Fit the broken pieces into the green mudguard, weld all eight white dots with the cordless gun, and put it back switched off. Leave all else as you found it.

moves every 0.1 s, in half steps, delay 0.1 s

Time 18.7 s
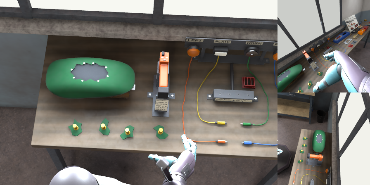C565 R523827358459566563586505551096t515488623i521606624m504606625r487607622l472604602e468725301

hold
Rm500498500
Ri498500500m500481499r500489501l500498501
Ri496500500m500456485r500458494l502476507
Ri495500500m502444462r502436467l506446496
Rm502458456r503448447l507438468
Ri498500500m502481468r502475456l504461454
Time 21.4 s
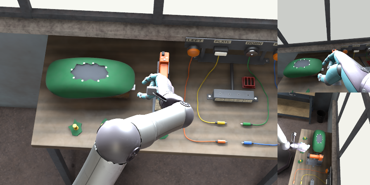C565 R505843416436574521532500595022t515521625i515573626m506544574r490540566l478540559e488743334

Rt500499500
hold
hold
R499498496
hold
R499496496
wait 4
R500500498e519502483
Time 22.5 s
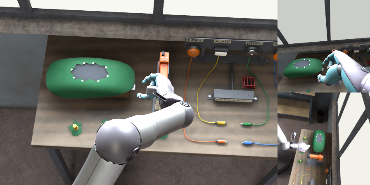C565 R505843415437574521532500595023t515520624i515573626m506544574r490540566l478540559e488743334

Re537502467
Re554504450
Re559508445
Re561512443
Re561516443
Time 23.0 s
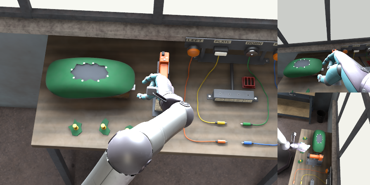C565 R505843415436574521532500595023t515520624i515573626m506544574r490540566l478540559e497744326

R498498499e561520445
Re559524445
Re557528446
Re556532448
Re554534450
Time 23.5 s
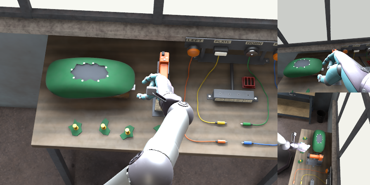C565 R505843415436574521532500595023t515520624i515573626m506544574r490540566l478540559e509749315

Re553536453
Re549538456
Re546540459
Re542540461
Re541542464
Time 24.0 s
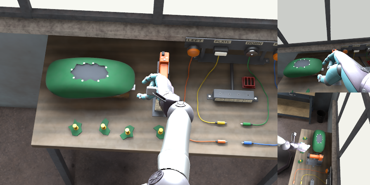C565 R505843415437574521532500595023t515520624i515573626m506544574r490540566l478540559e518756307

Re539542464
Re535544467
R495498497t500506500i500494500e532542470
R484510491502504500500e525532474
R466524485502510500500i500494500e517524477
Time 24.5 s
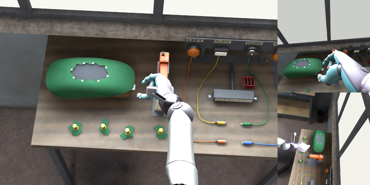C565 R504844415437574522533500594016t515525625i515569626m506544574r490540566l478540559e525764301

R436552474504522501500t500501500
R406576464506532501500t501508498i501490498m500500499r500500499l501500499
R383598455509538502500t500502500i500498500m500500501r500501500l501499500
R369608450508544500500t501507498i501492498m500500499r500500499
R365614447510546500500t499498501i499503501m500500501r500500501
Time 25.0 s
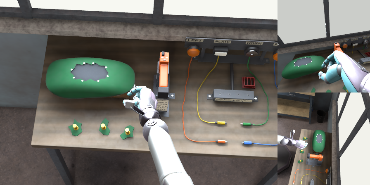C565 R485861409443572539553496585006t516531623i516561625m506544574r490540566l479539559e530774298

R360614446510546500500
R360614446510548500500
R360612446510548498500t500499500i500502500
R365610447508546498500
R371604450508544498500
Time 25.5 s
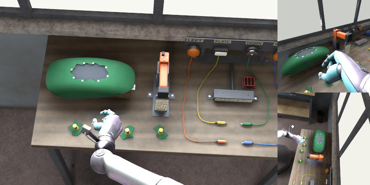C565 R459883401458569559576492564011t515528624i515565625m506544575r490540566l479539559e536813315

R394588457506536499500
R421566467505528497500
R452540478
R476520487501510498500
hold
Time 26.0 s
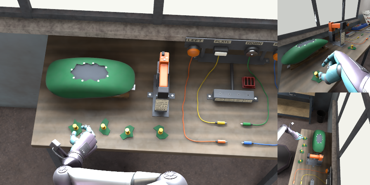C565 R447893396468568566585489552011t515528624i515565625m506544575r490540566l479539559e524840331

hold
R502500500500500500500
hold
hold
R497506505
R493516512e488498521
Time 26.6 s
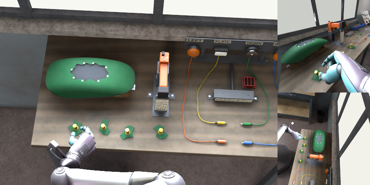C565 R447894396468568566585489551011t515528624i515565625m506544575r490540566l479539559e524841331

R487534524e474488549
R481546533e463478572
R482550537498500499500e461480571
R483546535e461484562
R487534525
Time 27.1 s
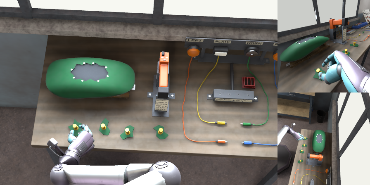C565 R444902402469568566585489552011t515528624i515565625m506544575r490540566l479539559e518838342

R491522516
R496512507
hold
hold
hold
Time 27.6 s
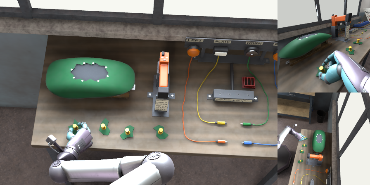C565 R443905404469569566585489552011t515528624i515565625m506544575r490540566l479539559e515838345

hold
Rt500505500i500495500
hold
Ri500495500
Rt500504500i501495500
Rt500504500i501495500
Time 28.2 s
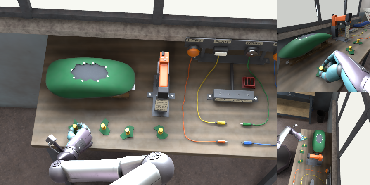C565 R443905404469569566585489552003t515534624i516559626m506544575r490540566l479539559e515838345

Rt500499500i500499500
Rt500500499i500498499m500500499r500500499
Rm500500498r500500498l500501499
Rt500503499i500497499
Rt500503500
Ri500498500
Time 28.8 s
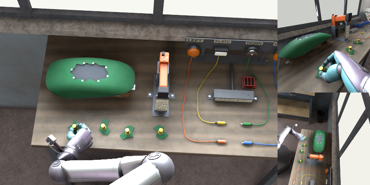C565 R443905404469569566585489552003t515533624i516558625m506544573r490540565l479540558e515838345

hold
hold
hold
R500492500
R500482500
R500466500
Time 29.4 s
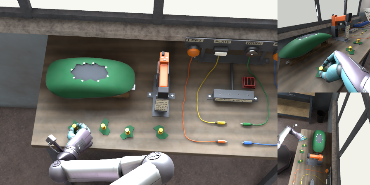C565 R443904404469569566585489552003t515533624i516558626m506544573r490540565l479540558e515838345

R500454498
R500454498
R500462498
R500474498
hold
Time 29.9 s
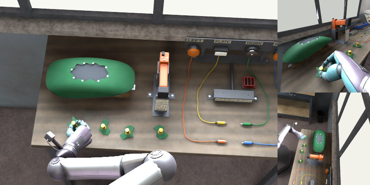C565 R443896404469569566585489552003t515533624i516558626m506544573r490540565l479540558e517833346

hold
hold
hold
R506482499500498502500
R517462502500494502500
R534430515501488506500e548424460
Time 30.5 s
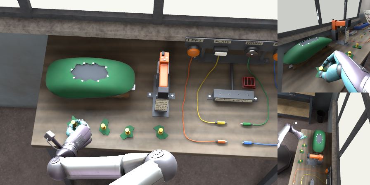C565 R443894404468569565585490552003t515533624i516558626m506544573r490540565l479540558e518831345

R550406531502482508500e562394438
R563396557500478510500e564376423
R569398585500476510500
R571412611500476510500
R569426630500476510500
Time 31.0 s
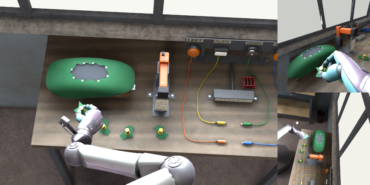C565 R454877416456566560577494563003t515533624i516558626m506544573r490540565l479540558e529809333

R566444643500478510500e500424490
R561460650500480510500e489452513
R553480642500484510500
R543500625502486508500
R529518592
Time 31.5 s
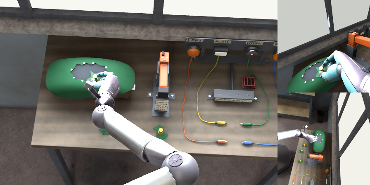C565 R466870446443563553568499573003t515533624i516558626m506544573r490540565l479540558e527799335

R517534558500494502500
R508538527
R502532510
hold
hold
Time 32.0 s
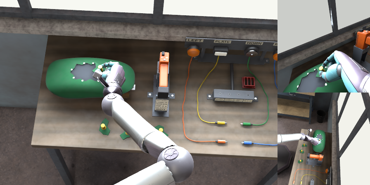C565 R468875451442562552567500575003t515533624i516558626m506544573r490540565l479540558e525804338

R500504498
hold
R500500498
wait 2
R500500498
R500502498
hold
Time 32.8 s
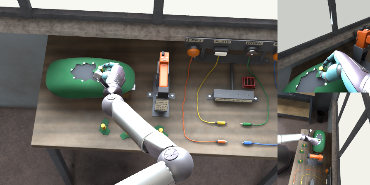C565 R468876451442562552567500575003t515533624i516558626m506544573r490540565l479540558e525805338

R500504498
R500504498
R500504498
R500504498
hold
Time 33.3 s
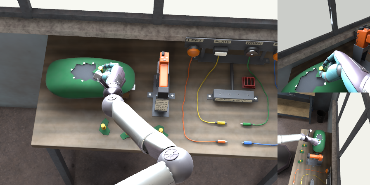C565 R468877451442562552567500575003t515533624i516558626m506544573r490540565l479540558e525806338

R500502498
R501502498
hold
hold
hold
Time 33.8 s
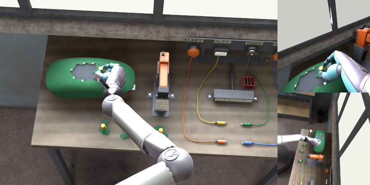C565 R468878451442562552567500575003t515533625i516558626m506544573r490540565l479540558e525806338

R500500498t501502500
Rt500501500i500499500
Rt500499500i500501500
Rt500497500i500503500
Rt499494500i499505500
Rt500494500i499508500m500500501r500500501l500500501
Rt500497500i499505500
Ri500503499
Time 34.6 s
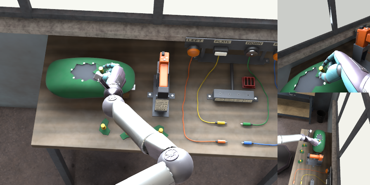C565 R468878451442562552567500574012t515527625i515565626m506544574r490540565l479540559e525806338

Rt500501500
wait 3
R500490498t500488499i500512500
R501478498m500500501
R508458500498504500500t500490500
R521440501496510501500
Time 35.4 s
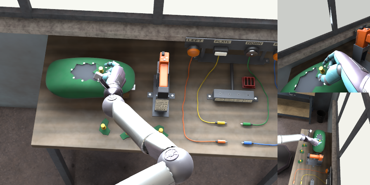C565 R468876451442562552567500574027t515518624i515576625m506544574r490540566l479540559e525804338

R546424502490520502500e481394498
R570416502484530504500e469368497
R594414505479540505500e452350497
R609416508477546507500
R619422509476552510500
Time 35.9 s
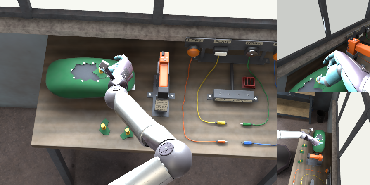C565 R482861452451567556580509559030t515516625i515577625m506544575r490540566l479540559e519780338

R627428509475554514500e429384502
R632436511476558520500e447422502
R636446510479560523500
R635464508482560527500
R631480507482560529500
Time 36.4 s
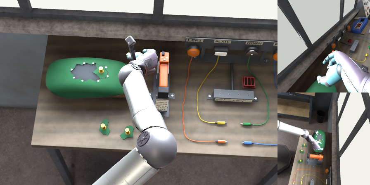C565 R506850455464570561593524527030t515516625i515578625m506544575r490540566l479540559e511765337

R612502505486552528500
R589518504491542523500
R556534501495528515500
R529542501
R510542500
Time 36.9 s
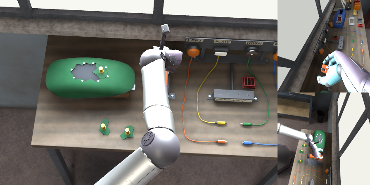C565 R525852456472570566592540497030t515516625i515578625m506544575r490540566l479540559e514772340

R501536498
R500526498
R500516498
R498510499
hold
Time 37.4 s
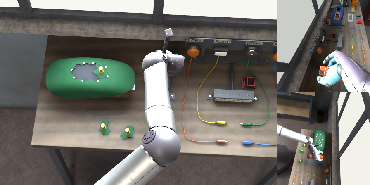C565 R526858456472570566591541495030t515516625i515578625m506544575r490540566l479540559e514774341

hold
hold
hold
Rt500514500i500489501
hold
Rt500514500i500488500
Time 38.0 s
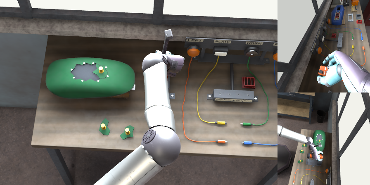C565 R526859456472570566591541495021t515522625i515573626m506544575r490540566l479540559e514775342

Rt500501499i500497499
Rt501506498i501492498m500500498r500500499l500500499
R500498498t502513496i502486496m500500497r500500497l500500497
Rt502517495i502484495
Rm500500497r500500497l501501497
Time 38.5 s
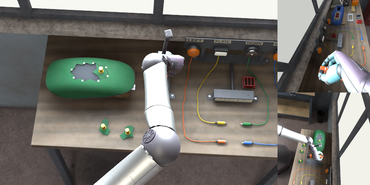C565 R526859456472570566591541495005t516532623i516562624m507544572r490540563l478540557e514775342

Rt500508498i501492498m500500497r500500497l501501498
Rt500503500i500496500m500500497l501501498
Rm500500497r500500497l500500498
R500498498m500500497l500500498
R501498498t501506499i501493498m500500497r500501497l500500498
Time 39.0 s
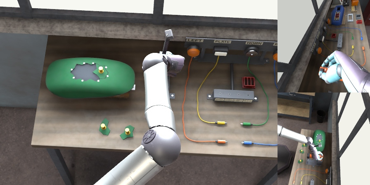C565 R526859456472570566591541495006t515532624i515562625m507544568r490540560l479541554e514775341

Rm500500497l500501498
R503498497i501493498m500500497
R504498499t501507498r500501499
R504498499r499502499
hold
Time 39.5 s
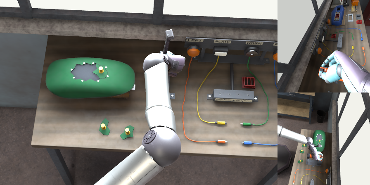C565 R527858456472570566591541495005t515532624i515562625m507544564r490542557l478542552e514775341

hold
hold
R497498497t501505499i501495499
R493498497t500502500i500498500
R491498498t500499500i500501500
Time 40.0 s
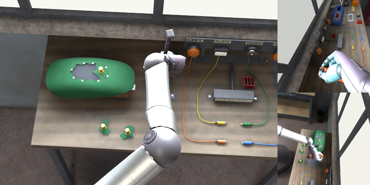C565 R527859456472570566591541495006t515532624i516562625m507544564r490543557l478542552e514775341

R491498498t500497500i500503500
Rt500495500i500505500
Rt500491500i500509500m500500502r500500502l500500502
Rt500493500i499509500m500499507r500498506l501498505
R498498499i499505500m500498507l500499503
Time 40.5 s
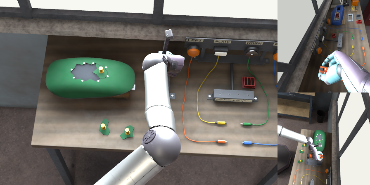C565 R526859456472570566591541495019t515523624i515572625m507543568r490541560l478540555e514775341

Ri500501500m499500507r500499502l501497504
Ri500498500m499501504r500500502l501498503
Rm500500502r500500502l501499503
Ri500499500m500500502
R500494498t500505500i500495500r500500503l500501502
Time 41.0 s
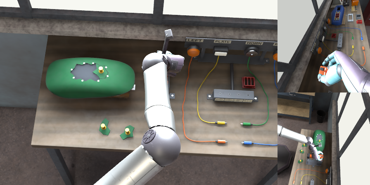C565 R526858456472570566591541495020t515522624i515572625m506543573r490541564l479539558e514775341

R500488498
R500476490i500495500
R499466478t500503499i500495499
R498462449500498500500t501513497i502486496m500500498r500500498l500500498
R498468412501496498500t500503499i500495499m500501500r500499500l500500499
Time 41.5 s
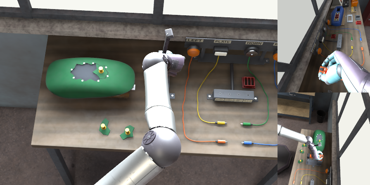C565 R526854454472570566591541495008t515530623i516563624m506543574r490541566l479539560e514771339

R498478377501492498500t501510497i501490497m500500498r500500498l500500498
R499490352501490496500t500494502i499507502m500500501r500500501l501500501
R500500340501484496500i499507502m500500501
R500512334501480494500
R503524335502472489500t499497501e500450387
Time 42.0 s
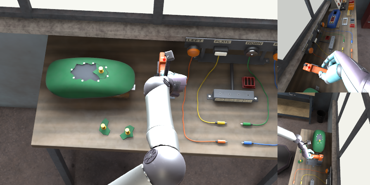C565 R526853424469570564593537504010t515529624i515565625m506544574r490540566l479539560e514756319

R503538337503464487500e519480379
R506554347507454484500e550526363
R506568359510444483500e575574345
R510580383514436482500e587614342
R511590407518430481500e582640356
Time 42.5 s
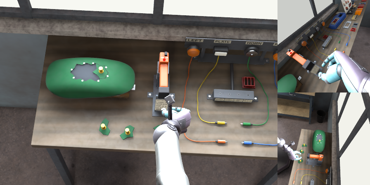C565 R528863398459571557591527532011t515528625i515565625m506544574r490540566l479539560e524762293

R515598439523428482500
R516606470525428484500
R518610498526430488500
R517610521526432490500
R515600529523440495500
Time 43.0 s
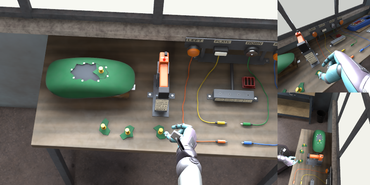C565 R531885393440567543564509577011t515528625i515565625m506544574r490540566l479539560e536790281

R509582529518452496500
R505554521512468499500
R501530512
hold
hold
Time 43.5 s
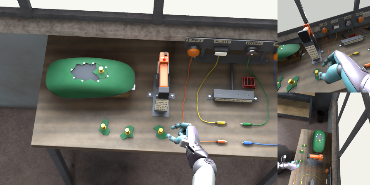C565 R532894396433565535549503587011t515528625i515565625m506544574r490540566l479539560e538804288

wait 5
R498496500
hold
hold
hold
hold
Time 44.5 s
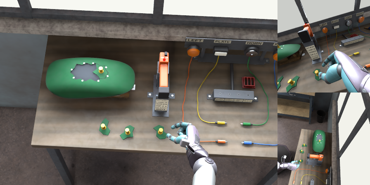C565 R532894396433565535549503587011t515528625i515565625m506544574r490540566l479539560e538804288

R492508502
R485518506
R472534513
R463546519
R459550520498498499500
R461546519
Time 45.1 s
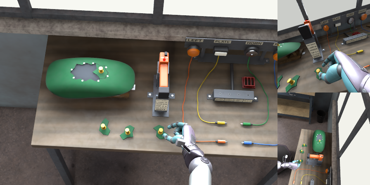C565 R527901399433565535549503587011t515528625i515565625m506544574r490540566l479539560e539810290

R470534513
R479524509
hold
hold
hold
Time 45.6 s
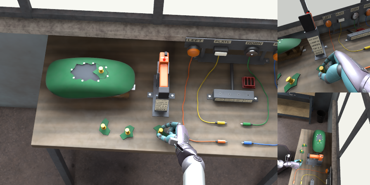C565 R524905401433566534548504588011t515528625i515565625m506544574r490540566l479539560e539814292

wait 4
R495500497
hold
hold
R498498499
hold
hold
R500498500t500507500i500495500
hold
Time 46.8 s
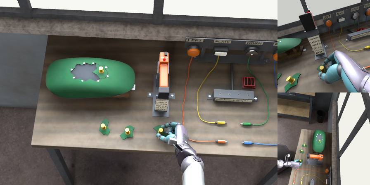C565 R523905401433566534548504588009t515530625i515564625m506544574r490540566l479539560e539815292

R500498500i500495500
Rt500506500i500495500
Rt500501500i500498500
Rt500501499m500500499l500500499
Rr500500499
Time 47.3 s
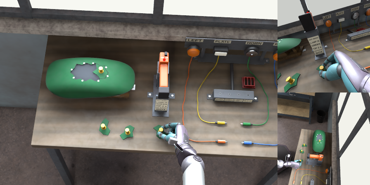C565 R524905401433566534548504587002t515535625i515560626m506544574r490540566l479539560e539814292

Ri500499499
R498496499m500500499r500500499l500500499
R498490499
R500480498r500500499
R500466498
